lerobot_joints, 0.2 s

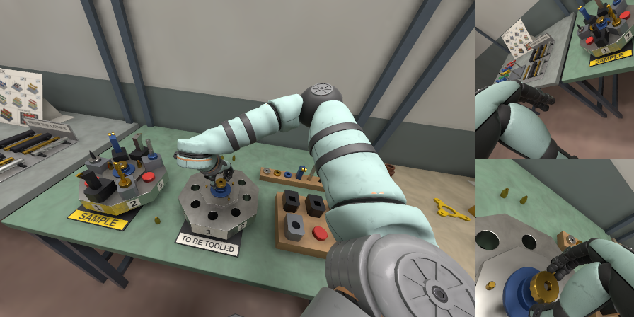R joints 110 63 -103 118 -140 122 -73, 458 -247 977, 0 0 -100, 25 -97 0, 41, tips 13 12 104, 20 66 105, 5 67 105. L joints 141 127 -77 141 153 -118 86, 270 330 1201, 0 0 -100, -100 0 0, 81, tips 13 10 103, 18 -89 104, 3 -90 105. Torso joints 230. Base. Head -36 31. Camera 140 -51 1368, 62 -50 -61, -58 -81 8
{"right_j1.pos": 110.0, "right_j2.pos": 63.0, "right_j3.pos": -102.6, "right_j4.pos": 117.5, "right_j5.pos": -140.3, "right_j6.pos": 122.1, "right_j7.pos": -72.6, "right_grip.pos": 51, "right_thumb_x.pos": 12.8, "right_thumb_y.pos": 12.3, "right_thumb_z.pos": 104.3, "right_index_x.pos": 19.7, "right_index_y.pos": 66.1, "right_index_z.pos": 105.4, "right_middle_x.pos": 5.5, "right_middle_y.pos": 66.5, "right_middle_z.pos": 105.1, "left_j1.pos": 141.5, "left_j2.pos": 127.1, "left_j3.pos": -77.4, "left_j4.pos": 140.5, "left_j5.pos": 152.6, "left_j6.pos": -118.1, "left_j7.pos": 85.6, "left_grip.pos": 100, "left_thumb_x.pos": 12.7, "left_thumb_y.pos": 10.3, "left_thumb_z.pos": 103.3, "left_index_x.pos": 17.8, "left_index_y.pos": -89.0, "left_index_z.pos": 104.3, "left_middle_x.pos": 3.4, "left_middle_y.pos": -89.5, "left_middle_z.pos": 105.3, "t1.pos": 230.2, "forward.pos": 0.0, "left.pos": 0.0, "turn_left.pos": 0.0, "pan.pos": -35.7, "tilt.pos": 31.1}

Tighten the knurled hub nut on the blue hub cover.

{"right_j1.pos": 110.5, "right_j2.pos": 70.5, "right_j3.pos": -104.0, "right_j4.pos": 127.3, "right_j5.pos": -146.3, "right_j6.pos": 107.6, "right_j7.pos": -84.4, "right_grip.pos": 51, "right_thumb_x.pos": 12.6, "right_thumb_y.pos": 12.6, "right_thumb_z.pos": 104.3, "right_index_x.pos": 20.1, "right_index_y.pos": 66.3, "right_index_z.pos": 105.4, "right_middle_x.pos": 5.5, "right_middle_y.pos": 66.2, "right_middle_z.pos": 105.0, "left_j1.pos": 141.5, "left_j2.pos": 127.0, "left_j3.pos": -77.3, "left_j4.pos": 140.5, "left_j5.pos": 152.8, "left_j6.pos": -118.2, "left_j7.pos": 85.7, "left_grip.pos": 100, "left_thumb_x.pos": 12.7, "left_thumb_y.pos": 10.3, "left_thumb_z.pos": 103.3, "left_index_x.pos": 17.8, "left_index_y.pos": -89.0, "left_index_z.pos": 104.3, "left_middle_x.pos": 3.4, "left_middle_y.pos": -89.5, "left_middle_z.pos": 105.3, "t1.pos": 230.1, "forward.pos": 0.0, "left.pos": 0.1, "turn_left.pos": 0.0, "pan.pos": -35.7, "tilt.pos": 31.1}
